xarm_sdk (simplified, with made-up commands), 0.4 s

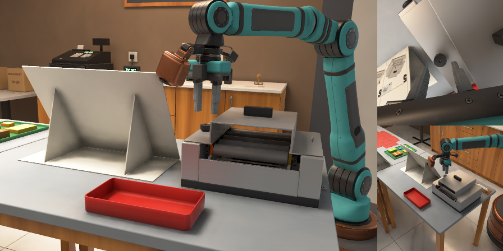R 823 -85 155, 0 0 -100, -17 99 0, 42. Camera 1440 533 296, -66 -73 -21, -75 67 3
arm.set_servo_cartesian([822.7, -84.7, 155.0, -179.9, 0.1, -170.4])
arm.set_gripper_position(326)

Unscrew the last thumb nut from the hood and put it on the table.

arm.set_servo_cartesian([822.3, -85.0, 141.4, -179.9, 0.0, -170.5])
